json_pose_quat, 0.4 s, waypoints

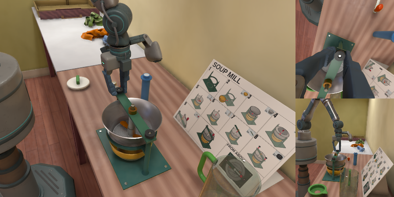R 341 -418 972, 6 -2 -100, 95 -30 6, 27. Camera -125 -855 1413, 66 45 -60, 61 -79 8
{"arm": {"position": [0.341, -0.418, 0.972], "rotation": [0.024, 0.807, 0.589, 0.020], "gripper": 0.027}}

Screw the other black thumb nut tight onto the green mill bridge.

{"arm": {"position": [0.332, -0.427, 0.972], "rotation": [0.030, 0.989, 0.146, 0.003], "gripper": 0.000}}
